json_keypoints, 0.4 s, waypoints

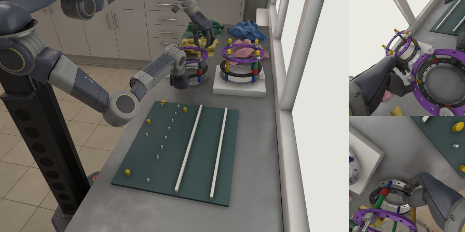R 495 211 52, 12 94 -31, -4 -31 -95, 0, tips 15 39 123, 23 53 125, 6 52 126, -10 43 56, -22 42 51. L 566 349 148, 0 1 -100, -87 49 1, 35, tips 15 -22 124, 24 -72 125, 6 -72 125, -10 -42 64, -21 -40 58. Base. Camera 548 -822 641, -9 78 -62, 100 8 -4
{"right": {"points": [481.2, 98.0, 89.0, 495.5, 214.4, 61.4, 494.8, 208.2, 42.4], "thumb": [14.6, 39.2, 123.1], "index": [23.3, 53.5, 124.9], "middle": [5.9, 52.4, 125.5], "ring": [-10.0, 43.5, 55.6], "little": [-22.0, 41.6, 50.6]}, "left": {"points": [566.1, 348.1, 267.6, 542.0, 362.4, 147.7, 589.8, 335.9, 147.4], "thumb": [14.6, -21.9, 124.1], "index": [24.1, -71.6, 125.4], "middle": [5.9, -71.6, 124.8], "ring": [-10.2, -41.7, 64.5], "little": [-21.5, -39.8, 58.5]}, "base": [0.0, 0.0, 0.000]}

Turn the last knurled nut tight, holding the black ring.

{"right": {"points": [481.4, 98.0, 89.4, 495.6, 214.3, 61.7, 494.9, 208.1, 42.7], "thumb": [16.8, 64.4, 111.4], "index": [21.9, 44.6, 122.0], "middle": [4.0, 28.1, 107.3], "ring": [-10.3, 42.9, 55.8], "little": [-21.7, 41.6, 50.5]}, "left": {"points": [565.4, 346.7, 267.2, 537.7, 345.4, 147.3, 592.2, 349.8, 147.2], "thumb": [14.7, -22.0, 124.1], "index": [24.1, -72.0, 124.7], "middle": [5.9, -72.2, 124.6], "ring": [-10.2, -39.9, 66.1], "little": [-21.5, -38.8, 59.5]}}
